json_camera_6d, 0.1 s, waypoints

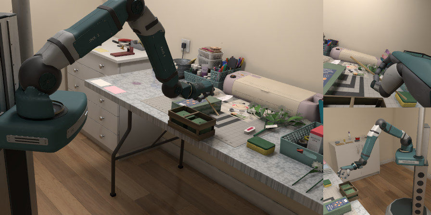R 187 -40 1494, 28 48 83, 86 -51 0, 0, tips 18 37 106, 19 52 108, 7 44 64. Camera 655, 5 -93 -37
{"arm": {"position": [0.187, -0.040, 1.494], "rotation": [-0.423, -0.712, 0.561, 0.861, -0.508, 0.004], "gripper": 0.000, "thumb": [0.018, 0.037, 0.106], "index": [0.019, 0.052, 0.108], "middle": [0.007, 0.044, 0.064]}}

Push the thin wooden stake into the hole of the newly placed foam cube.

{"arm": {"position": [0.188, -0.055, 1.492], "rotation": [-0.349, -0.809, 0.472, 0.899, -0.431, -0.075], "gripper": 0.000, "thumb": [0.018, 0.040, 0.105], "index": [0.019, 0.050, 0.107], "middle": [0.007, 0.044, 0.064]}}
